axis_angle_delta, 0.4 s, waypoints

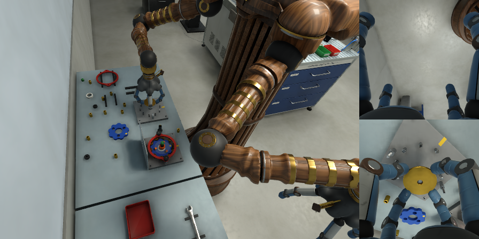R 440 -166 934, 0 0 -100, 32 95 0, 62, tips 0 -40 179, 42 1 179, 0 42 178, -39 1 178. L 211 687 1111, 0 0 -100, 50 -87 0, 195, tips 0 110 179, 110 0 179, 0 -110 179, -110 0 179. Base. Camera 744 600 1763, -37 -53 -77, -87 48 9

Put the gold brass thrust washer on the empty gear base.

right position: 0.1 0.1 -0.3; rotation: -0.47 -0.77 -0.43 0.2; gripper: 4.7; thumb: 0.0 1.1 -0.4; index: -1.7 0.1 -0.6; middle: 0.0 -1.5 -0.5; ring: 1.4 0.0 -0.5
left position: 0.1 0.0 0.0
base: 0.0 0.0 0.0
